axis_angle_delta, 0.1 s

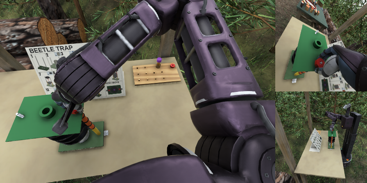R 337 84 288, 0 0 -100, 73 69 0, 22, tips 11 22 104, 20 57 105, 4 56 105, -8 36 47, -19 35 43. Base. Camera 116 -30 630, 51 -20 -84, -37 -93 0

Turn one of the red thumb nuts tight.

position: 0.0 0.2 0.0; rotation: 0.00 0.00 -1.00 19.5; gripper: 0.7; thumb: 0.8 3.3 -1.4; index: -0.3 -1.8 -0.6; middle: 0.0 -1.5 -0.6; ring: 0.0 0.0 0.0; little: 0.1 -0.1 0.0
base: 0.0 0.0 0.0
